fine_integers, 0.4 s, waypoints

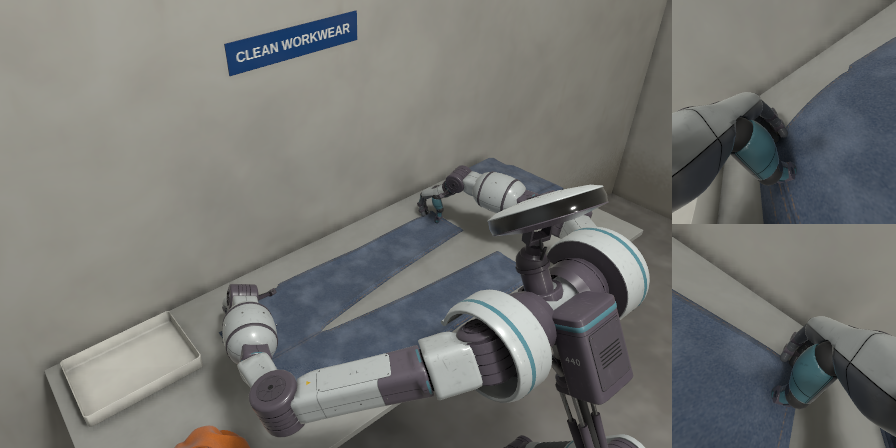R 922 -474 821, 0 0 -100, 100 1 0, 50, tips 21 23 153, 30 93 155, 6 94 154. L 866 451 822, 0 -1 -100, -100 0 0, 50, tips 21 -23 153, 30 -93 154, 6 -93 154. Base. Camera -425 934 2176, 67 -46 -58, -59 -80 -4
92239,-47419,82143,22077,22346,20,4964,2142,2308,15302,2952,9265,15470,597,9358,15422,86610,45069,82155,22171,-22190,74,5039,2123,-2258,15284,2968,-9332,15447,601,-9341,15423,0,0,0

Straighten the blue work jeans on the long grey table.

92314,-47392,81634,22079,22350,7,5053,2161,2216,15342,3052,9372,15470,597,9267,15522,86592,45064,81667,22170,-22183,59,5001,2124,-2263,15381,2967,-9325,15496,602,-9359,15429,8,-14,1
